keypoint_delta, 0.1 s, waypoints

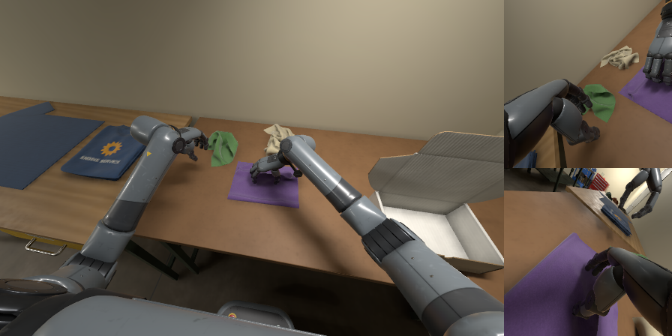R 55 601 458, -3 100 1, -99 -3 15, 69, tips 17 4 124, 27 89 125, 6 90 125, -16 90 121. L -198 476 497, 6 99 12, -40 13 -91, 41, tips 17 -18 124, 26 -75 124, 6 -76 125, -15 -75 121. Base. Head 9 49. Camera 625, 0 75 66, 100 0 0

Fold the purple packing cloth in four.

R500506501496500499505501498t500501499i500500500m500499500r500500500 L500500501502499503498500495t500500500i500501501m500501499r500500500 B500500500 E503500
